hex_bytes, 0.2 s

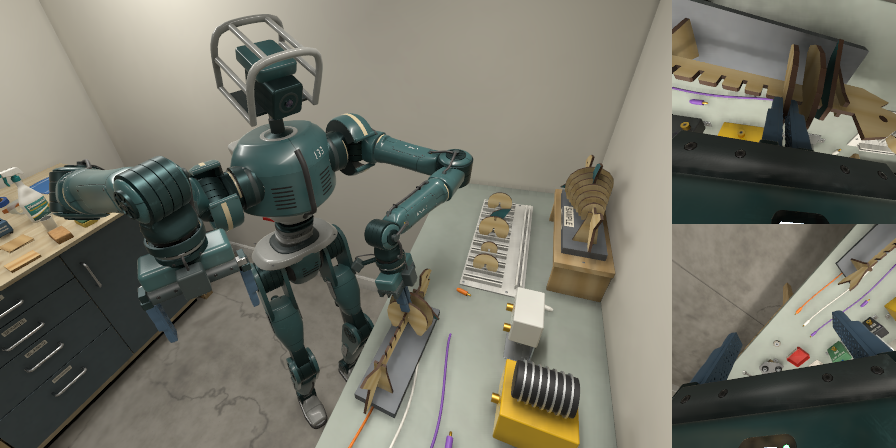R -225 378 338, 0 100 0, 89 0 45, 110. L 92 669 576, 22 97 -13, 51 0 86, 5. Base. Camera 811, -7 58 81, 99 12 0

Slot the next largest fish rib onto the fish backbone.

8008008008008008000007FE7FD7F0800800800D0F800800800
